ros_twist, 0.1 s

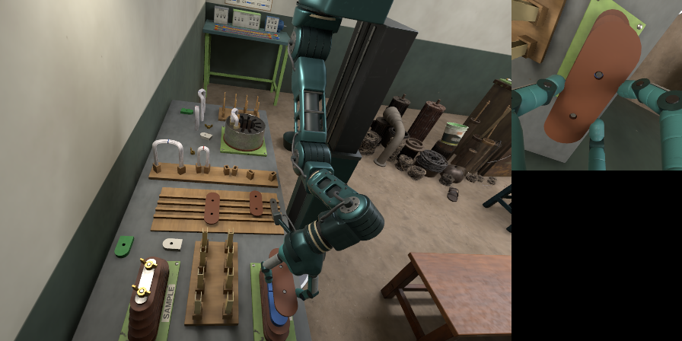R 111 517 144, 1 0 -100, -100 -5 -1, 60, tips 0 -47 153, 29 17 152, -29 17 152. Base. Camera 284 804 699, -12 -76 -64, -99 2 16

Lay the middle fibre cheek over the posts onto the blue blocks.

twist: {linear: {x: 0.000, y: 0.001, z: -0.053}, angular: {x: 0.00, y: 0.00, z: 0.00}}
gripper: {position: 0.045}
thumb: {thumb_x: 0.000, thumb_y: 0.000, thumb_z: 0.000}
index: {index_x: 0.000, index_y: 0.000, index_z: 0.000}
middle: {middle_x: 0.000, middle_y: 0.000, middle_z: 0.000}
cmd_vel: {linear: {x: 0.000, y: 0.000}, angular: {z: 0.00}}
